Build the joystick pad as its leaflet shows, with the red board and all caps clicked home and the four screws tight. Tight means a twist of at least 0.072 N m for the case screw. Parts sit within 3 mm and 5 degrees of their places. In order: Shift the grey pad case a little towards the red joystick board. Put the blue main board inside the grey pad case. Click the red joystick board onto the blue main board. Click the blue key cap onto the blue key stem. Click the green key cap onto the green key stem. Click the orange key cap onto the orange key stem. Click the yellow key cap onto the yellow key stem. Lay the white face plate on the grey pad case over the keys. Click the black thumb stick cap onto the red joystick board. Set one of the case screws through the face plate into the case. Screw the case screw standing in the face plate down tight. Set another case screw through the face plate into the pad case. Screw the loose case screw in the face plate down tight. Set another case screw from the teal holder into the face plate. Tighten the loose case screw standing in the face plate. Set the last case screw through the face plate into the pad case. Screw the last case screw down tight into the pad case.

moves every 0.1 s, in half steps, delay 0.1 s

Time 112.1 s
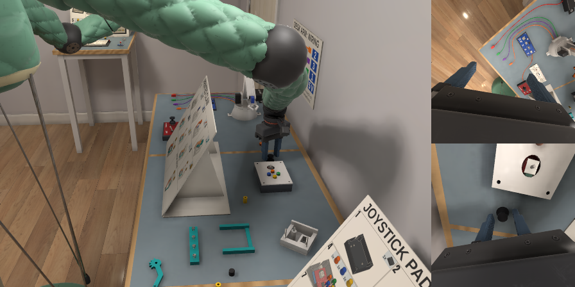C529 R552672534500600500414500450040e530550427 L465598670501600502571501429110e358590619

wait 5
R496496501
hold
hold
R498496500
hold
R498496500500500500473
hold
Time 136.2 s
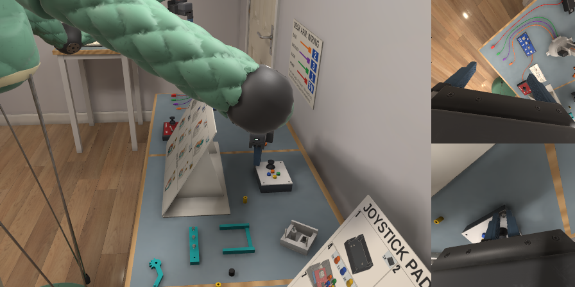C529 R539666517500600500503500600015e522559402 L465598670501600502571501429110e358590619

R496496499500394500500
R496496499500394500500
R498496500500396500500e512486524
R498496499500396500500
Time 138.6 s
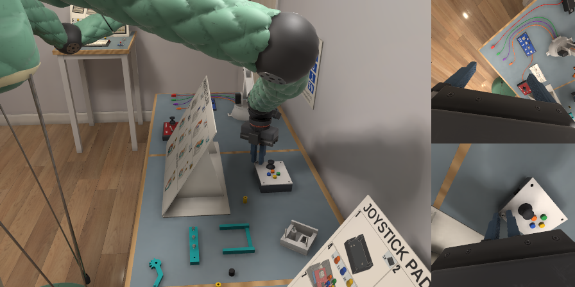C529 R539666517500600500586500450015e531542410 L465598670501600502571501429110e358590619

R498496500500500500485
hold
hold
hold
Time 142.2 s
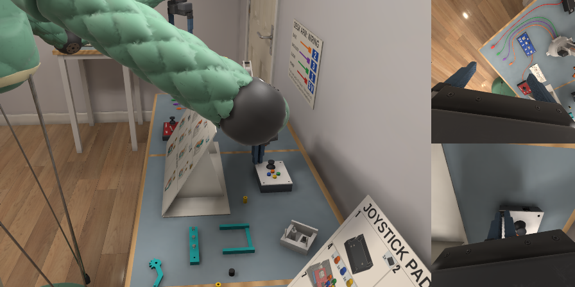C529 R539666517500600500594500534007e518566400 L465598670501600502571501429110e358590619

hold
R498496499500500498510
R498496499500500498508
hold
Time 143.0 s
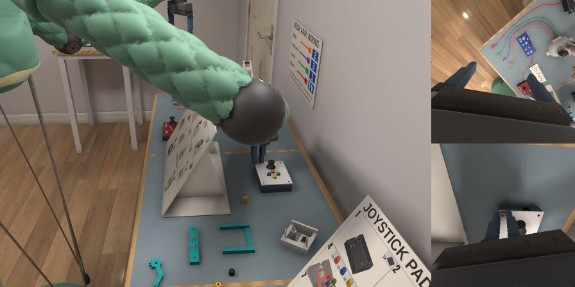C529 R539666517500600500592500538015e518566400 L465598670501600502571501429110e358590619

R496496501500440500500
R498496500500410500500
R498496499500396500500e515482521
R498496499500394500500
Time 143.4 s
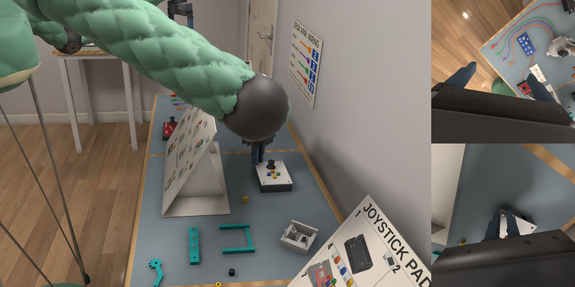C529 R538666517500600500555500584015e520562401 L465598670501600502571501429110e358590619

R498494500500394500500
R498496500500394500500
R498496499500394500500
R498496499500394500500e512486522
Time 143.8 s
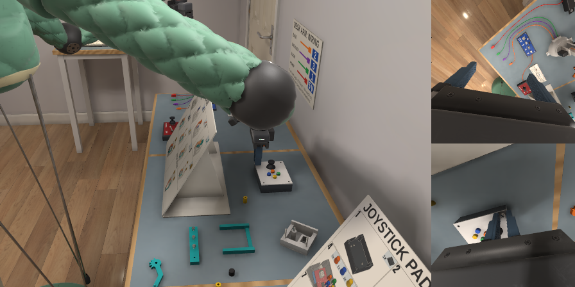C529 R539666517500600500476500597015e522558402 L465598670501600502571501429110e358590619

R496496501500394500500
R498496500500394500500
R498496499500396500500
R498496500500394500500e512488522
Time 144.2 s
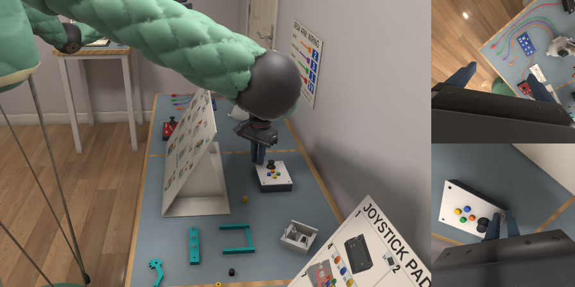C529 R539666517500600500413500550015e524554404 L465598670501600502571501429110e358590619

R496496501500392500500
R498496500500394500500
R498496499500394500500
R498496499500392500500
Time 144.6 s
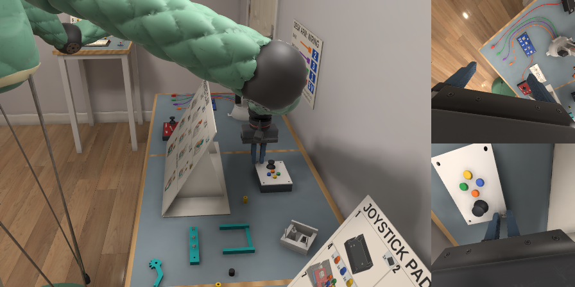C529 R539666517500600500408500461015e526551406 L465598670501600502571501429110e358590619

R498496500500392500500e510488524
R498496500500394500500
R498496500500396500500
R496498499500396500500
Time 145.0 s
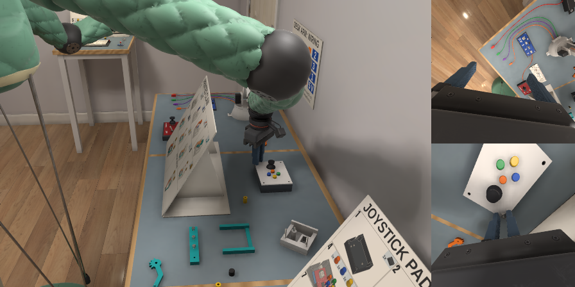C529 R539666517500600500466500406015e528547407 L465598670501600502571501429110e358590619

R496496499500396500500e508492525
R498496499500394500500
R498496500500392500500
R496496501500396498500
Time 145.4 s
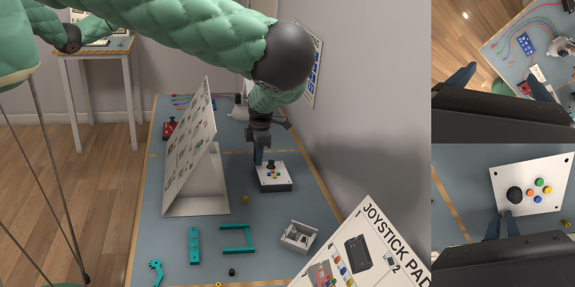C529 R539666517500600500535500406015e529544409 L465598670501600502571501429110e358590619

R498496500500394498500e509490529
R498496500498402500500
R498496499498438500500
R496496499
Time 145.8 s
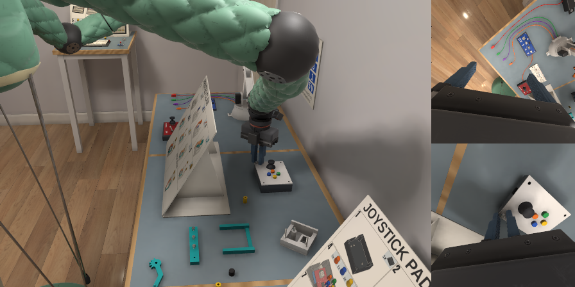C529 R539666517500600500586500448015e531541411 L465598670501600502571501429110e358590619

hold
R498496500500500500500
hold
hold
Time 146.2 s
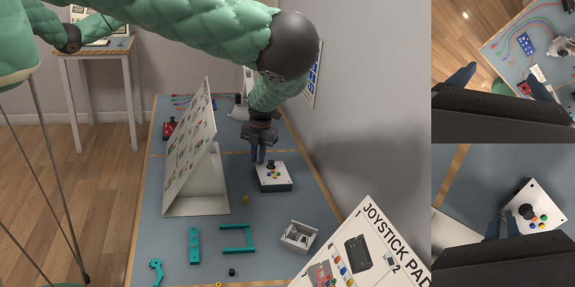C529 R539666517500600500586500450015e531541411 L465598670501600502571501429110e358590619

R496496499500500500485
hold
hold
hold
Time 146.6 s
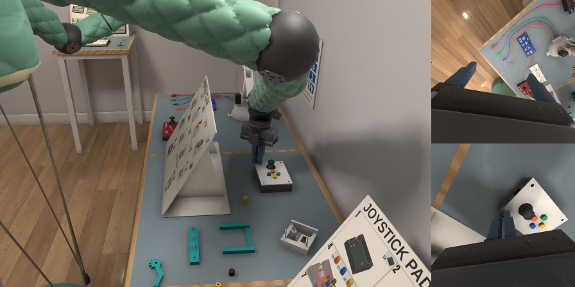C529 R539666517500600500586500450007e531541411 L465598670501600502571501429110e358590619

R498496500500502500500
R498496500500512500500
R498496500500528498500
R496496499500560498500
R496496499502590500500
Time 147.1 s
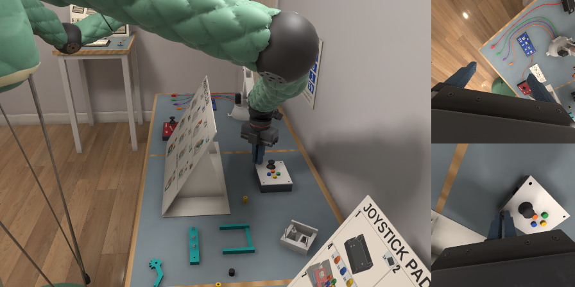C529 R539666517500600499571499430007e530542411 L465598670501600502571501429110e358590619

R498496499502604500500e496520507
R498498499500604500500
R498496500500604500500
R498496500500606500500
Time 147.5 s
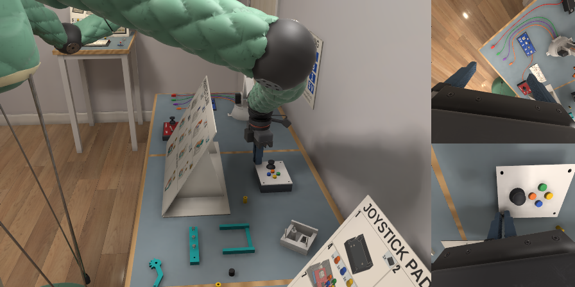C529 R539666517500600500509500400007e529545409 L465598670501600502571501429110e358590619

R498498499500606500500
R498498499500608500500e496518507
R496496499500604498500
R496496499500604498500
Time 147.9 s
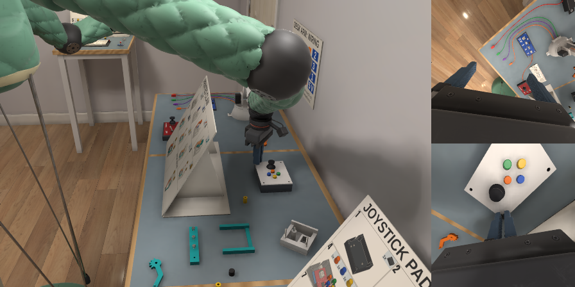C529 R539666517500600500427500432007e527548407 L465598670501600502571501429110e358590619

R496496499502606500500
R498496500502606500500
R498498500500606500500e494522510
R498498500500606500500
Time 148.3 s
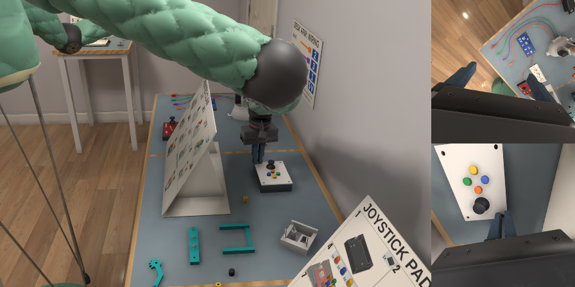C529 R539666517500600500400500497007e526552405 L465598670501600502571501429110e358590619

R498496499500604500500
R498496499500606500500
R498498500500606498500
R498498500500606498500e493522512
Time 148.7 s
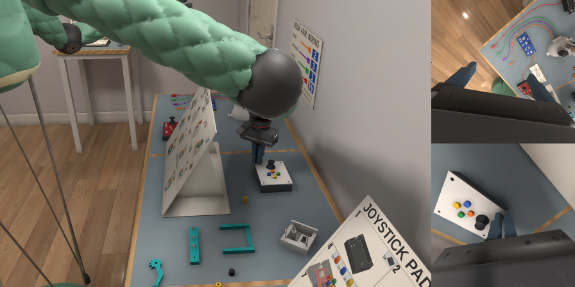C529 R539666517500600500429500571007e523556403 L465598670501600501571501429110e358590619

R496496499500604500500
R496496499500608500500
R498496500500608500500
R498496500500606500500e492524510
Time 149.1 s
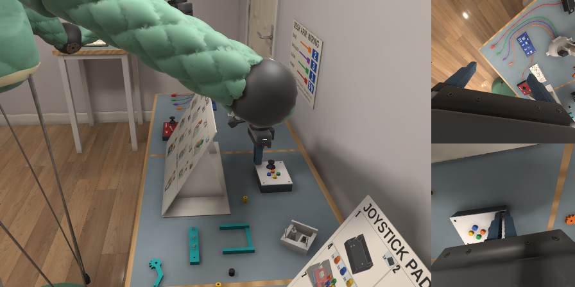C529 R539666517500600500502500600007e521560402 L465598670501600501571501429110e358590619

R496496501500608500500
R496498501500608500500
R496496501500606500500
R498496499500598500500
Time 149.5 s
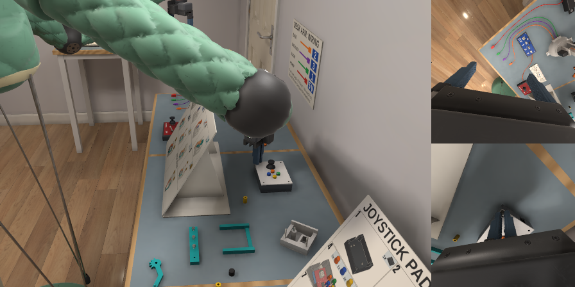C529 R539666517500600500574500567007e519565401 L465598670501600502571501429110e358590619

R498496499500562500500
R498496499500520498500
R498498500500504498500
hold
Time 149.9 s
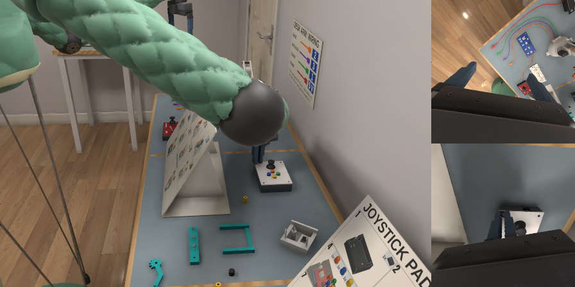C529 R539666517500600500594500535007e517566400 L465598670501600502571501429110e358590619

R498496500500500500510
R498496499500500500508
hold
hold
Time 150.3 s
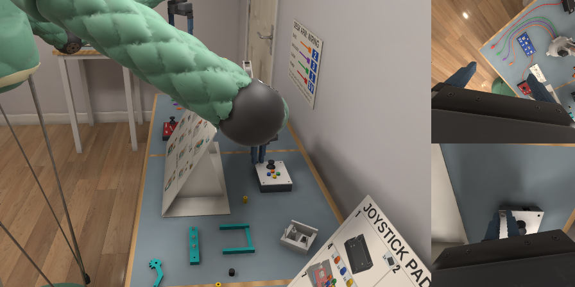C529 R539666517500600500594500534015e517566400 L465598670501600502571501429110e358590619

R496496501500498500500
R496498501500488500500e504500517
R498498500500472500500
R500496498500440500500
